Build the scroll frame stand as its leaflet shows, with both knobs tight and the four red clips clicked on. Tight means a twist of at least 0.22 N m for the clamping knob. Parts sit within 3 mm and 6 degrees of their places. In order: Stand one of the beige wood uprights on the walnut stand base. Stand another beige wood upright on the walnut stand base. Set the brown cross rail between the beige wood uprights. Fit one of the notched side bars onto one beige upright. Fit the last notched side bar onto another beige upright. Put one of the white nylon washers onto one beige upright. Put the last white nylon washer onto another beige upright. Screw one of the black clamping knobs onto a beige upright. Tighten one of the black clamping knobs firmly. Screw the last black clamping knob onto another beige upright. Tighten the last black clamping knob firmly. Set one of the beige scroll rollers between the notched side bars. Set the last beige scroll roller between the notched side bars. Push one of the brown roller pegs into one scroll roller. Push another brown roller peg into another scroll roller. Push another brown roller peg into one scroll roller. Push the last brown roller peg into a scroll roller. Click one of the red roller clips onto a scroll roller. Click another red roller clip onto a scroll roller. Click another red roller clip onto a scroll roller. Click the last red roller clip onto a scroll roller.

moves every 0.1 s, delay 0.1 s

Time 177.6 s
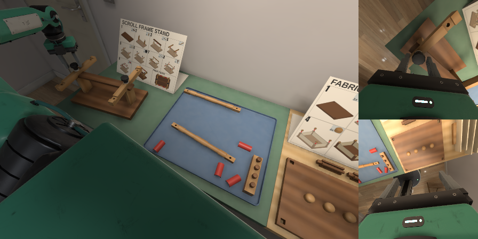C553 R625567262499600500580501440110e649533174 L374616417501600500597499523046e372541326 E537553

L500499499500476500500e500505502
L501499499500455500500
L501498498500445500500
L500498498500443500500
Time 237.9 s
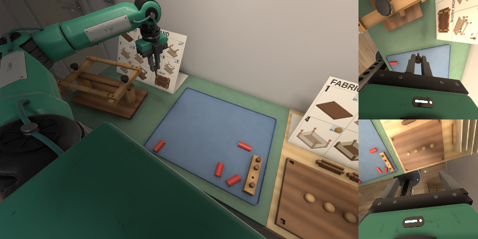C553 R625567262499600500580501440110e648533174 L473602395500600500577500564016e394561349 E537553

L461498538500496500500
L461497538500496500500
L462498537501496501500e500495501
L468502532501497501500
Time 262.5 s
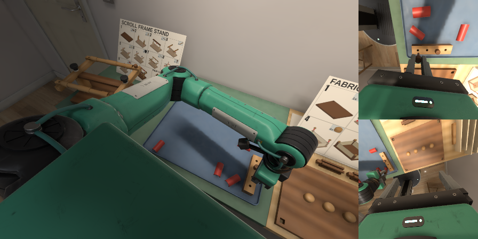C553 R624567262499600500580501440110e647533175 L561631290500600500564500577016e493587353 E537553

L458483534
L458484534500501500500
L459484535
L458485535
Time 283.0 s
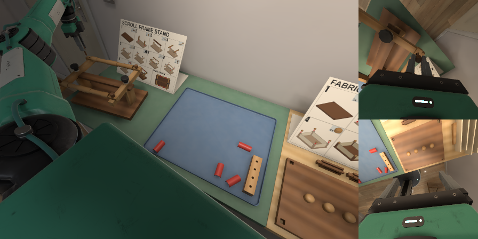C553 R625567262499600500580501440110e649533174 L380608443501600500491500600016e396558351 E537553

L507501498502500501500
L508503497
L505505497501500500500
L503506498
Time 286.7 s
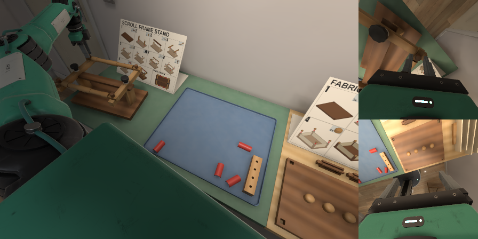C553 R625567262499600500580501440110e649533174 L383615442500600502491498600028e392561348 E537553

L507461494500494500513
L521470486500493500500
L537483477500493500500
L544493470500492500500
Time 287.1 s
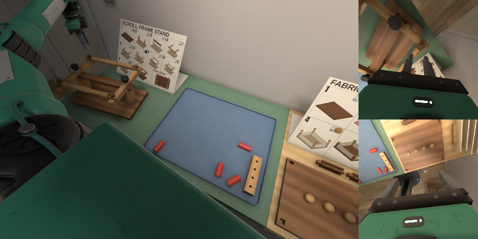C553 R625567262499600500580501440110e649533174 L389602438500600503483497598028e388557345 E537553

L546496469499492500500
L547497469499493500500
L547498470499493499500
L546499469500492499500
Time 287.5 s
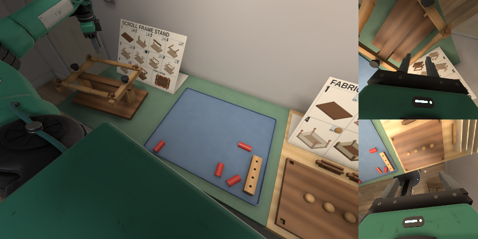C553 R625567262499600500580501440110e649533174 L409600426498600503472497596041e380555337 E537553

L545500468500492499500
L544502465499493499500
L543504464499493499500
L540506462499492499500
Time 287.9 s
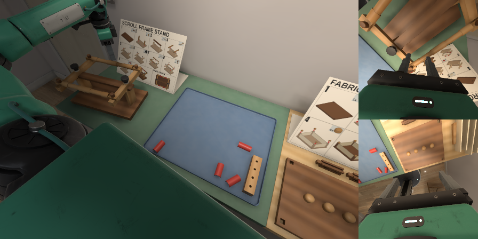C553 R625567262499600500580501440110e649533174 L428601412499600502461497592041e377554334 E537553

L538508461499492499500
L537510459500493499500
L536511458500493499500
L534513458499492499500
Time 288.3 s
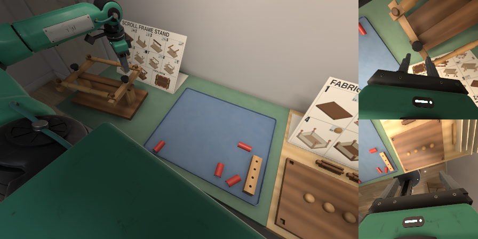C553 R625567262499600500580501440110e649533174 L444605395499600502451497587041e375553332 E537553

L532515458499492500500
L529518457499493500500
L527520456499493499500
L524521455500493499500
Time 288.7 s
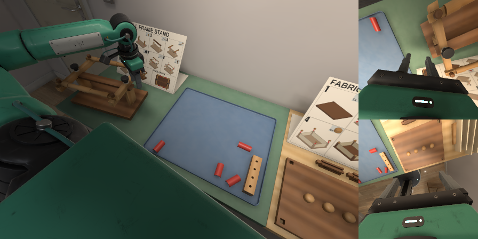C553 R625567262499600500580501440110e648533174 L457612377499600501441498581041e375554333 E537553

L521522455500493499500
L520523455499493499500
L520524455499492500500
L520525456500492500500
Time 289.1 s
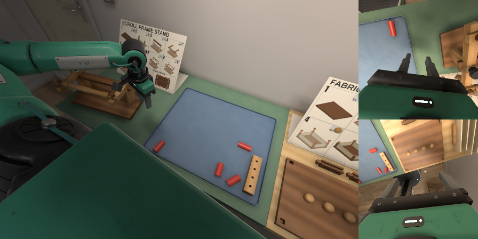C553 R625567262499600500580501440110e649533174 L467622358499600501433499574041e377556335 E537553

L519525456500493500500e514513515
L518525457500493499500e516514515
L517525460500493499500e520517516
L513529468499494500500
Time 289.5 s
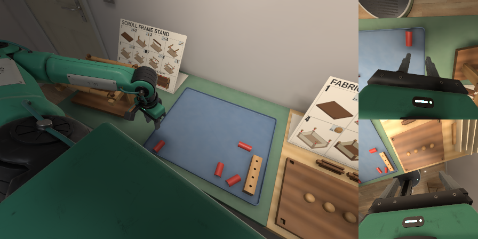C553 R625567262499600500580501440110e648533174 L475633340500600501425499566041e383561340 E537553

L508530480499495500500
L503527490
L501519496500498499500
L500510498
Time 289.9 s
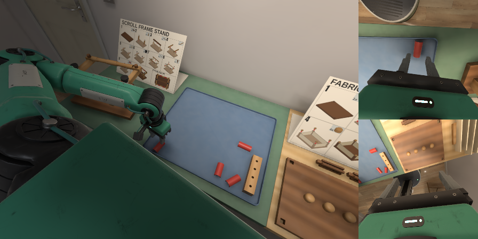C553 R625567262499600500580501440110e648533174 L478645332499600500421500561041e389569344 E537553

hold
hold
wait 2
L499499500
L498500501
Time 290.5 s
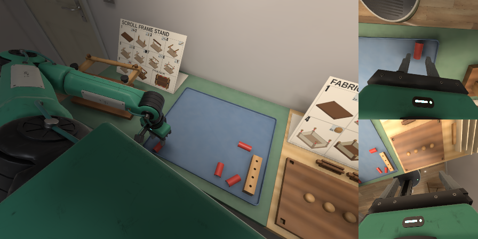C553 R625567262499600500580501440110e648533174 L479647332500600500420500560041e389570345 E537553

hold
hold
hold
L499505497
L499511496500499500500
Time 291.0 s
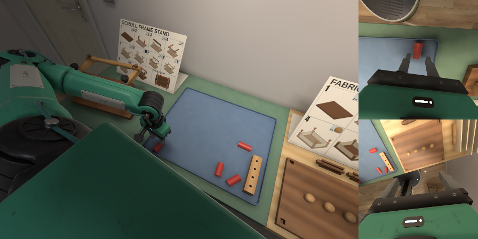C553 R625567262499600500580501440110e648533174 L478647332500600500420500560041e389569344 E537553

L499515496
L500516496
L500516497
L499514499
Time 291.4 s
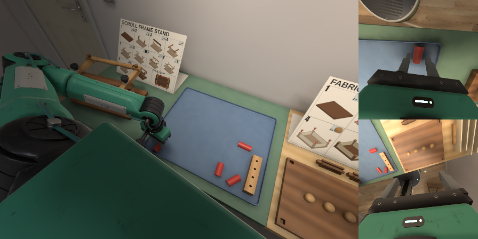C553 R625567262499600500580501440110e648533174 L478653331500600500420500559041e390572345 E537553

L499510499
L499507499
hold
hold
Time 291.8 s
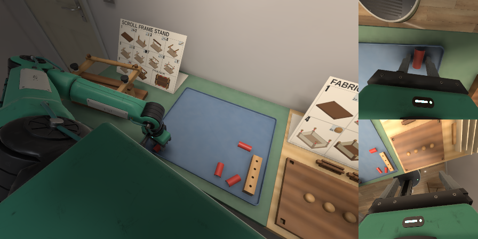C553 R625567262499600500580501440110e648533174 L478658331500600500420500559041e391574345 E537553

hold
L500499499500500500460
hold
hold
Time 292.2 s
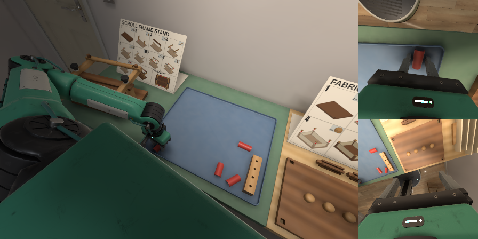C553 R625567262499600500580501440110e648533174 L478658331500600500420500559028e391574345 E537553

hold
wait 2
L500489500
L500476500
L500464501500504500500
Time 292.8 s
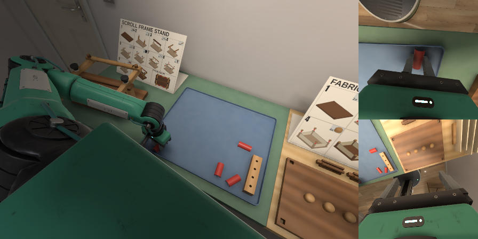C553 R625567262499600500580501440110e648533174 L478657331500600500420500559025e390574345 E537553

L499459506500509501500
L499461521500512500500
L498467537500514500500
L497471545500514500500
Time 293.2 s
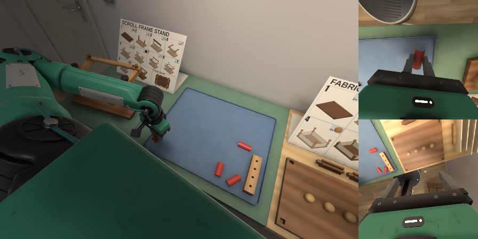C553 R625567262499600500580501440110e648533175 L478641335500600500427500568025e387567344 E537553

L497472546500514500500
L497472546500514500500
L497472546501514500500
L497472546501514500500
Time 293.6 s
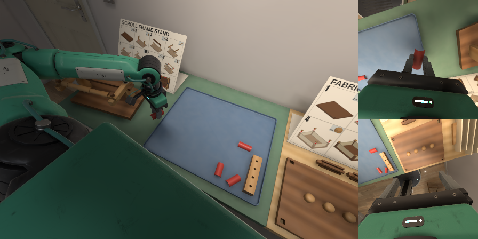C553 R625567262499600500580501440110e648533174 L477628355500600500443500582025e385562343 E537553

L494472545501514500500
L487472543501514500500
L479472540501515500500
L470473534500515500500
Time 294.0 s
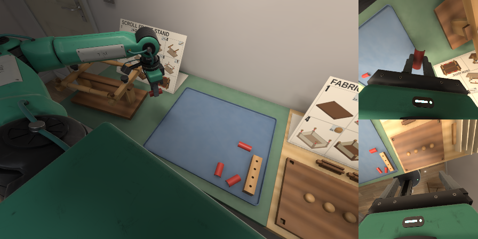C553 R625567262499600500580501440110e648533174 L474616375500600501462499593025e386560343 E537553

L462475528500514501500
L456479519501515500500
L451483510501515500500
L448489498500515500500
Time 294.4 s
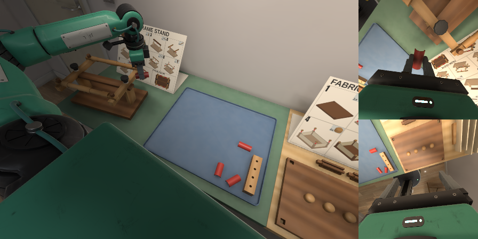C553 R625567262499600500580501440110e648533174 L459606388500600501484499599025e380556337 E537553

L448494489500515500500e472485465
L448498483500514500500e473487460
L449499481500514500500e475485457
L449500480500514500500e480484459
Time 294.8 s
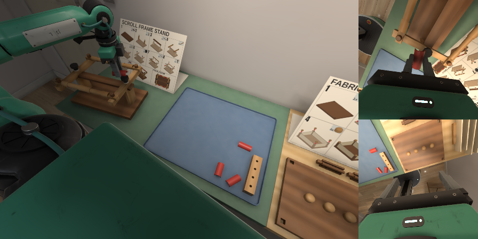C553 R625567262499600500580501440110e649533174 L436603385501600502506498600025e367549321 E537553

L451501481500513501500e482486459
L459507484500512500500
L469515488499511500500
L483518493500508500500
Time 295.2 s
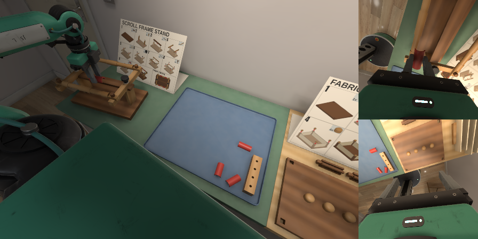C553 R625567262499600500580501440110e649533175 L416605378501600502526498597025e359543303 E537553

L493516497500504500500
L498509498500502501500
L500503499
hold
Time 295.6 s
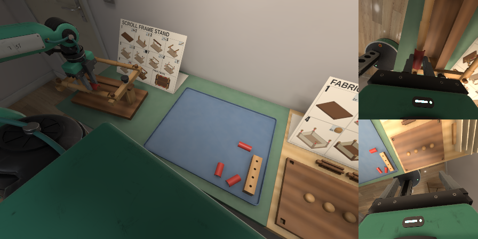C553 R625567262499600500580501440110e649533175 L411612376501600501534499594025e358541300 E537553

hold
hold
hold
L500504499500500499500
L500509500
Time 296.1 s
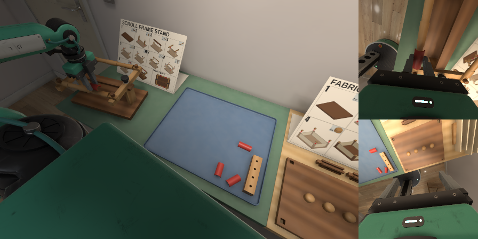C553 R625567262499600500580501440110e649533175 L411612377500600501534499594025e358541300 E537553

L500510500499500499500
L500508500
L500507500
L500506499
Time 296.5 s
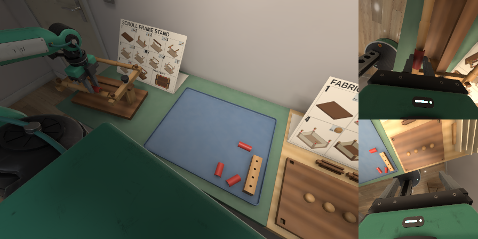C553 R625567262499600500580501440110e649533175 L411616377502600500534499594025e359541302 E537553

L500506499
L500505499
L500504499
hold
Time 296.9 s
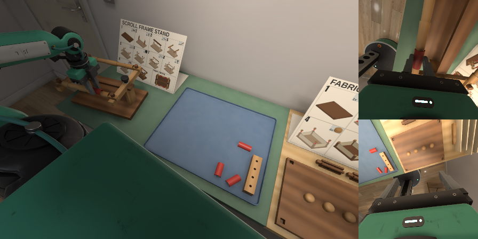C553 R625567262499600500580501440110e649533175 L411619377501600500534499594025e359541303 E537553

hold
L500499499
L500496499
L499496499
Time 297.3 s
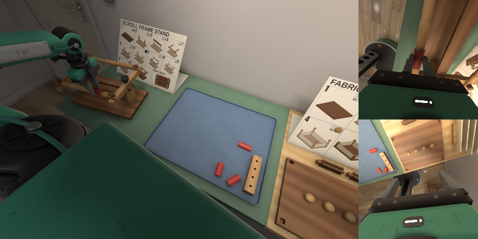C553 R625567262499600500580501440110e649533175 L411618377502600500534499594025e359541302 E537553

L498497499
L499498499
L500499499
L500501499
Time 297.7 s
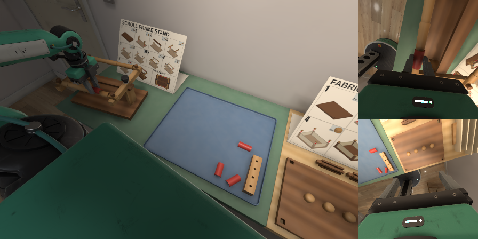C553 R625567262499600500580501440110e649533175 L411618377502600500534499594025e359541302 E537553

L500502499e500504501
L500502499
L500502499
hold
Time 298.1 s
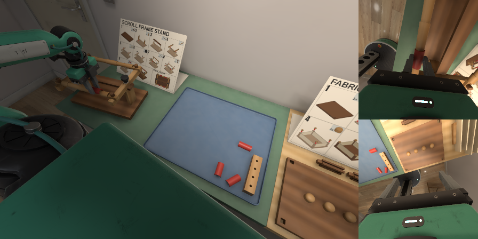C553 R625566262499600500580501440110e649533175 L411618377501600500534499594025e359542302 E537553

L500502499
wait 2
L500499499
L500496499
L502496499
L503497498
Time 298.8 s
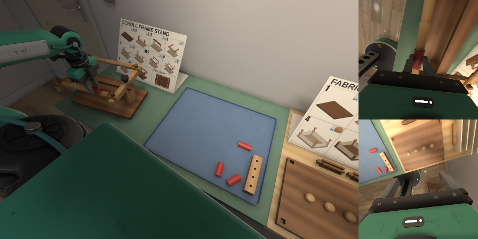C553 R625566262499600500580501440110e649533175 L411618377502600500534499594025e359542302 E537553

hold
L501500498
L500501499
L500502499
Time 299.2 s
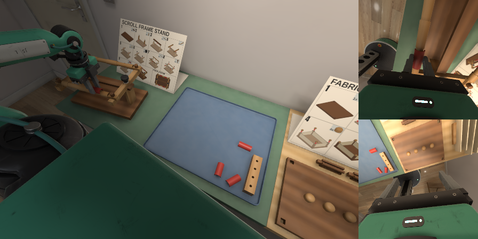C553 R625566262499600500580501440110e649533175 L412617377502600500534499594025e359542302 E537553

L500502499
L500502498
hold
hold
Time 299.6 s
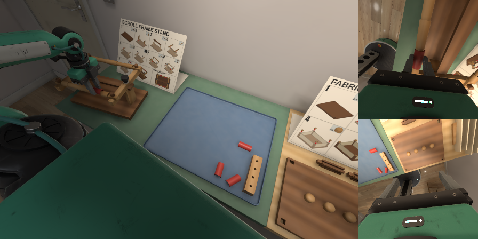C553 R625566262499600500580501440110e649533175 L412619377502600500534499594025e359542302 E537553

L500499499
hold
L500500499
L500502499
L500504499
L499505499
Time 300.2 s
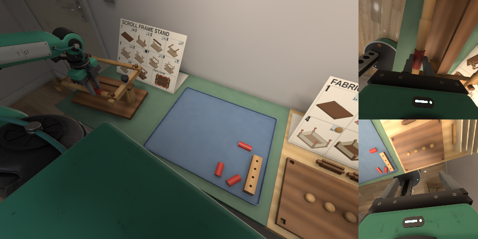C553 R625566262499600500580501440110e649533175 L412619377502600500534499594025e359542303 E537553

L500508499
L500510500
L500512500
hold
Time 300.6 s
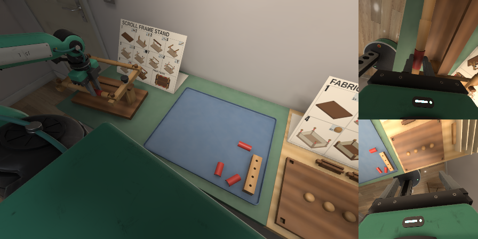C553 R625567263499600500580501440110e649533176 L411620377501600500534499594025e359542304 E537553

hold
hold
L501507502
L501503502
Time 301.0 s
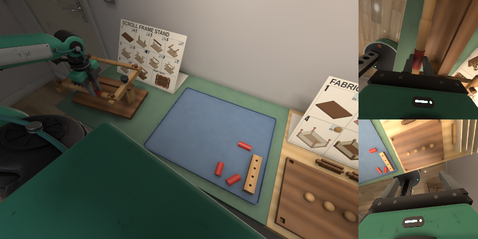C553 R625567263499600500580501440110e649533176 L411621377501600500534500594025e359542304 E537553

L501500502
L501498502
L501498501
L500498500501500499512
